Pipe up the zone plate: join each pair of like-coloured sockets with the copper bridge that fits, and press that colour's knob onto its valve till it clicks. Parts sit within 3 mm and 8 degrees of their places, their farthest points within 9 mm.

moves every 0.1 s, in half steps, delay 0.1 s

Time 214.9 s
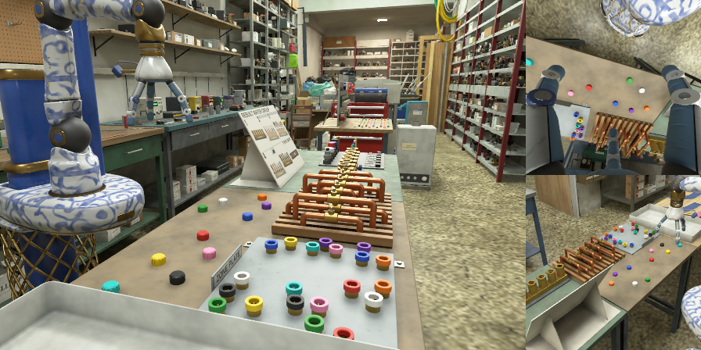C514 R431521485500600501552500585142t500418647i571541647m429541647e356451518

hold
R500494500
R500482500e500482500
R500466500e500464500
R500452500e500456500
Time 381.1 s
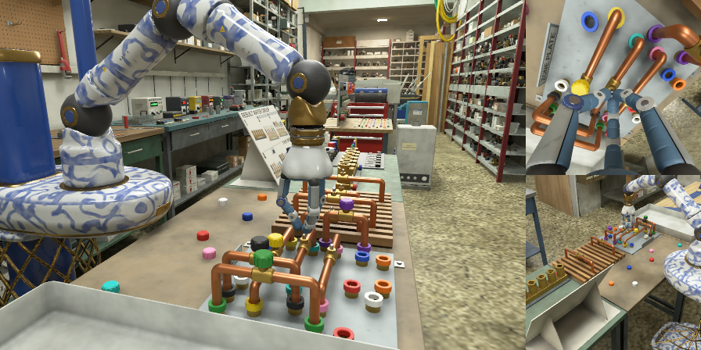C514 R517564408500600500595500470002t500488647i507503648m493503648e454466449

Ri496498498
R498500499t500505498i492496496m508496496
R498508496t500504497
R497514493i493496496m507496496
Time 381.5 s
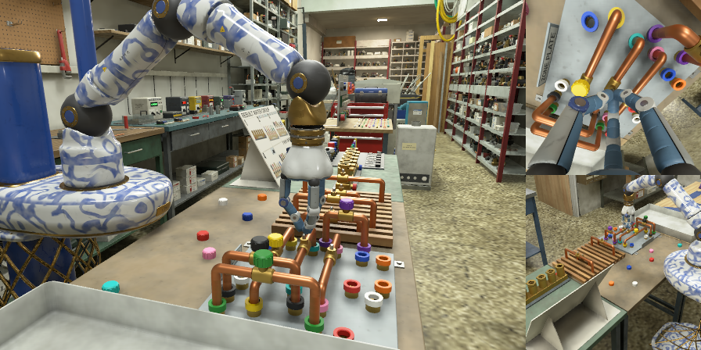C514 R517564408500600500595500470000t500492648i506503648m494504648e454466448

R497514493t500504498i493496496m507496496
R499512497
R498518499t500507497i488494494m511494494
R498526499
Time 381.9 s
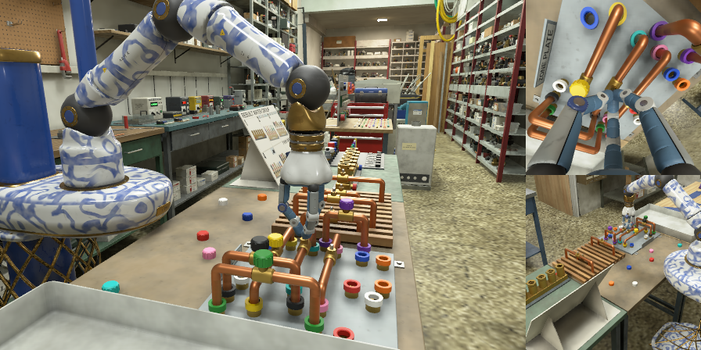C514 R516566407500600500595500470000t500492647i506502648m494503648e455467448

R501534503i491496495m510494494
R501534506i488494493m511493493
R501534506t500507496i487492492m513492492
Ri486491492m514490491
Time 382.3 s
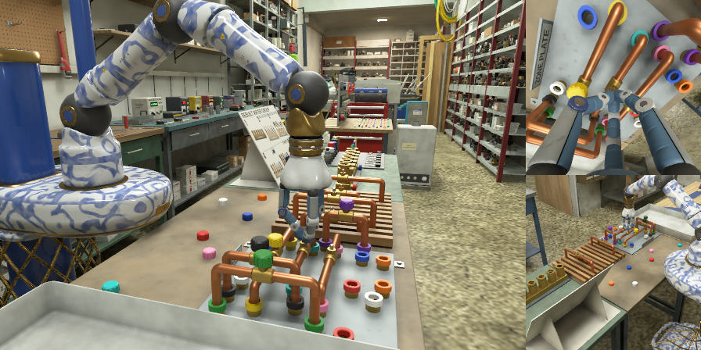C514 R516568408501600500595499470000t500495645i505504648m494505648e456468448

Rt500507497i485490491m516490490
R499532504t500508497i484489490m517489490
R499528504m517489489
R498506503t500501499i492493494m509493493
R494482501t500488501i507501498m495502497
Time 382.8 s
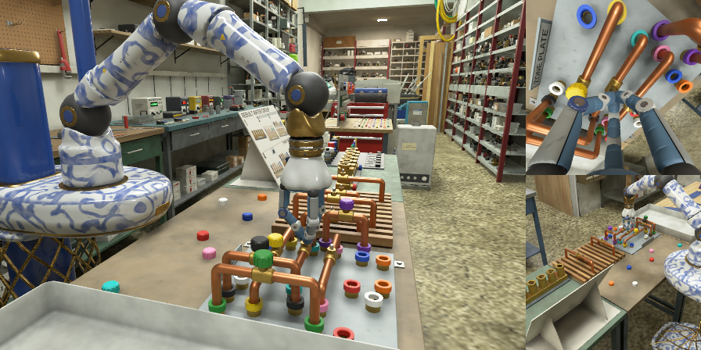C514 R517568408501600500595499470000t500495645i505505648m494505649e456468448

R485464507500500500500t500480501i517508499m485508498
R469456513t500482502i517510500m484510500
R448468522t500489501
R430484532
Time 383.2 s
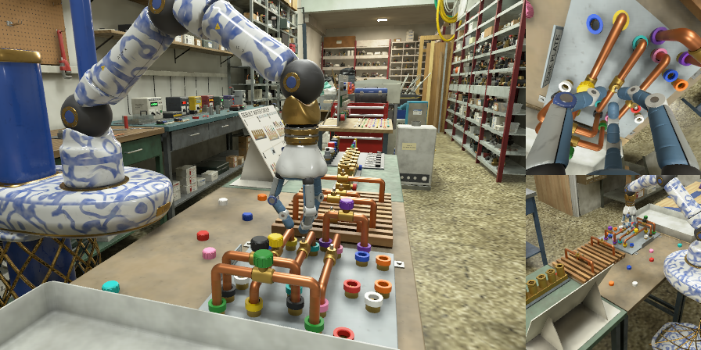C514 R513562409501600500595499470026t500477646i517510646m483510646e452462450

R414498540m498501500
R406512544
R406524544
R407530543
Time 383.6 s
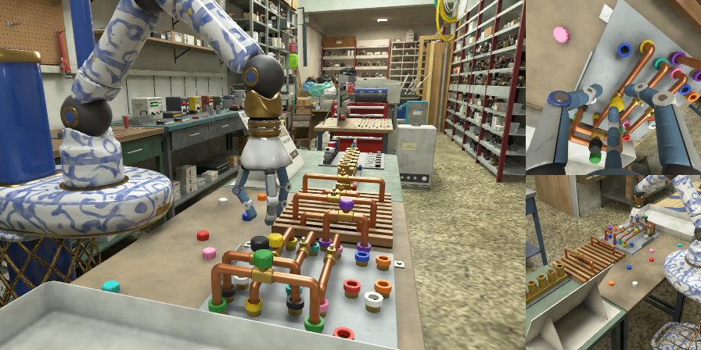C514 R494562418501600500595499470037t500473647i523513647m477513647e438448456

R411536541
R415544538
R428548533
R443546526501500503500
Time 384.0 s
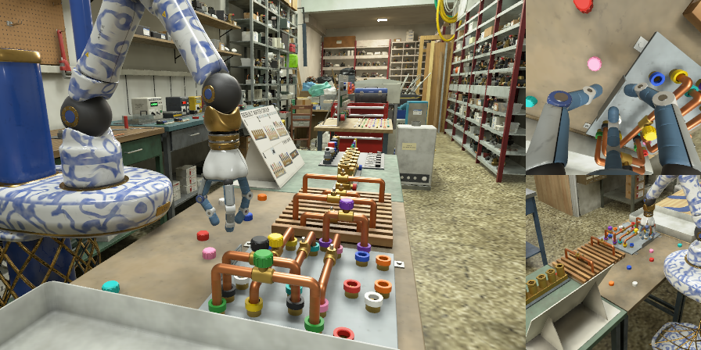C514 R477569426501600500595499470037t500473647i523513647m477513647e432444458

R461538517
R479526510
R492512504
hold
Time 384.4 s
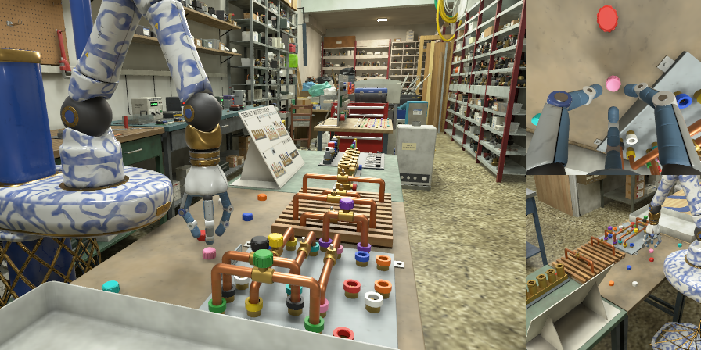C514 R468577430500600500595500470037t500473647i523513647m477513647e433445457

hold
hold
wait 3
R500510500
R503522499
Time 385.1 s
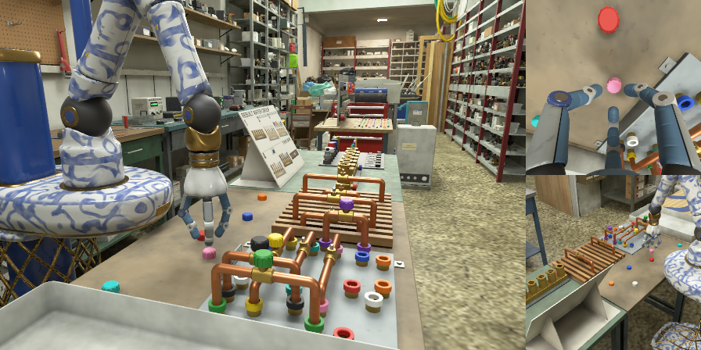C514 R468578430500600500595500470037t500473647i523513647m477513647e433445457

R503536499
R501540498501500498500
R500534500
R500522500t500503500i497498500m503498500
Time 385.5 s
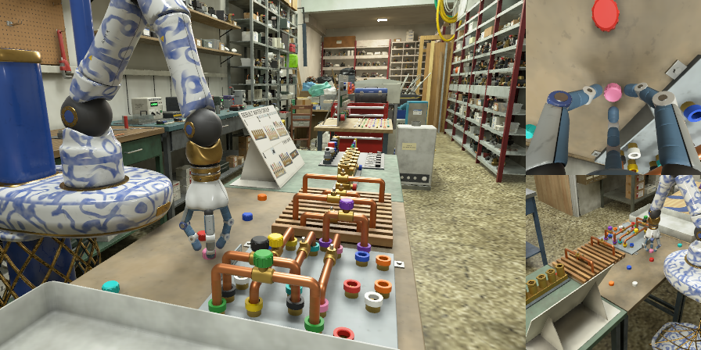C514 R468585430500600500595500470037t500473647i523513647m477513647e438449454

R500510500t500505500i495497500m505497500
R500504500t500505500
Rt500505500i495497500m505497500
Rt500505500i495497500m505497500
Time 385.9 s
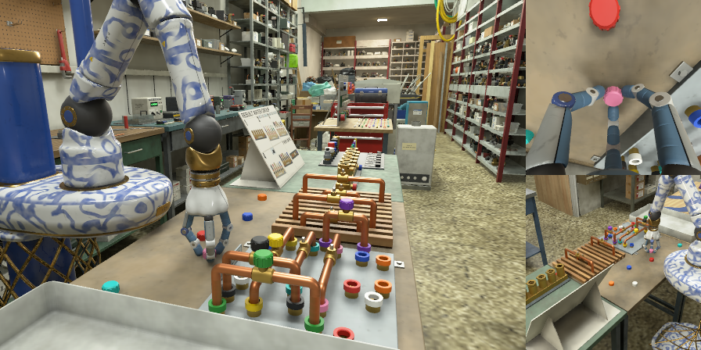C514 R468587430500600500595500470027t500478647i519510647m482510647e439450452

Rt500505500i495497500m505497500
Rt500503499i496498498m504498498
Rt500508496i489494494m511494494
Rt500514493i482490490m517490490
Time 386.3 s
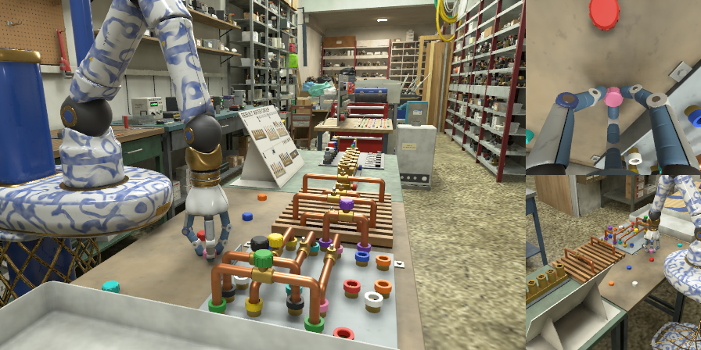C514 R468587430500600500595500470023t500480647i517510647m484509647e439450452

Rt500516492i480489488m519489488
R500502500t500515493i481489489m518489489
hold
hold
R500490500
